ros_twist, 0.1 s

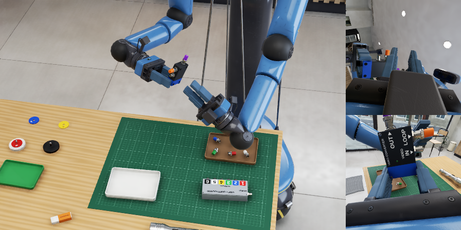R 481 -124 225, 34 93 -10, 90 -30 32, 47. L 560 -34 278, -10 -77 63, -6 64 76, 24. Camera 1842 379 1413, -69 -26 -68, -32 95 -3

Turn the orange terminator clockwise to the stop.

right_twist: {linear: {x: 0.011, y: 0.000, z: -0.016}, angular: {x: -0.12, y: 0.01, z: 0.04}}
right_gripper: {position: 0.037}
left_twist: {linear: {x: 0.000, y: 0.000, z: 0.000}, angular: {x: 0.00, y: 0.00, z: 0.00}}
left_gripper: {position: 0.024}
